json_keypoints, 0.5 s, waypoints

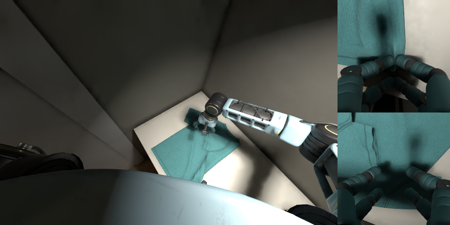R 425 -112 76, 0 0 -100, 21 98 0, 34, tips 19 -25 131, 19 25 131, -19 25 131, -19 -25 131. L 85 -89 15, 0 0 -100, -39 -92 0, 0, tips 19 9 128, 19 -6 128, -19 -5 127, -19 5 127. Base. Camera 118 12 718, 49 10 -87, 19 -98 0
{"right": {"points": [425.3, -112.5, 195.7, 419.7, -138.6, 75.7, 431.0, -86.0, 75.8], "thumb": [19.0, -25.1, 131.3], "index": [18.6, 24.9, 131.3], "middle": [-18.6, 24.7, 131.2], "ring": [-18.6, -24.9, 131.2]}, "left": {"points": [84.6, -89.9, 134.7, 80.8, -98.6, 14.7, 88.6, -80.1, 14.8], "thumb": [18.6, 8.9, 128.4], "index": [18.6, -6.4, 127.6], "middle": [-18.6, -4.9, 127.4], "ring": [-18.6, 4.7, 127.4]}, "base": [0.0, 0.0, 0.000]}

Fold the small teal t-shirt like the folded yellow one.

{"right": {"points": [425.1, -113.0, 195.9, 419.7, -139.4, 75.9, 430.5, -86.4, 76.0], "thumb": [19.0, -25.2, 131.3], "index": [18.6, 25.2, 131.4], "middle": [-18.6, 25.1, 131.2], "ring": [-18.6, -24.8, 131.2]}, "left": {"points": [84.7, -78.5, 150.1, 79.9, -87.4, 30.1, 89.5, -69.8, 30.1], "thumb": [18.7, -12.1, 115.5], "index": [18.6, 24.4, 105.6], "middle": [-18.6, 23.7, 106.4], "ring": [-18.6, -24.0, 106.4]}}
